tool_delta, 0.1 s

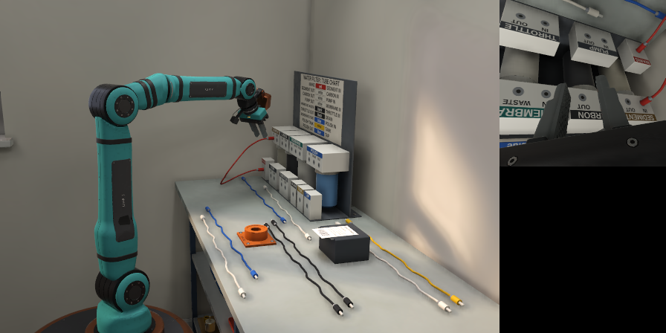R 44 364 2061, 33 85 41, -77 0 63, 29. Camera 623, 0 24 97, 100 0 0

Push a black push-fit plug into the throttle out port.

R545451477490504482500
